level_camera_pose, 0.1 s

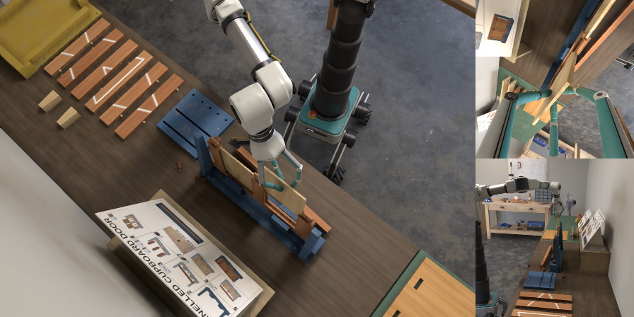R 40 1053 338, 26 91 -31, 67 7 74, 21, tips 0 -12 201, 17 9 199, -18 8 200. Base. Camera 2255, -7 93 36, 100 8 0
R510763334526591469567507574021t500500500i500500500m500500500 B500500500

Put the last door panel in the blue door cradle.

R510777335525591468567508574006t500510497i499494499m501494499
